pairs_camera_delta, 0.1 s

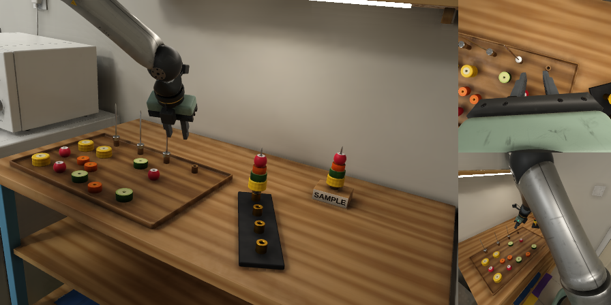R -135 -51 1018, 3 64 77, 98 14 -15, 33. Base. Camera 454, 8 -93 -36

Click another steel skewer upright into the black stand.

position x=-34 y=+5 z=+24 rotation rx=+0.2 ry=-1.9 rz=-0.7 | base forward=+0 left=+0 turn_left=+0.0
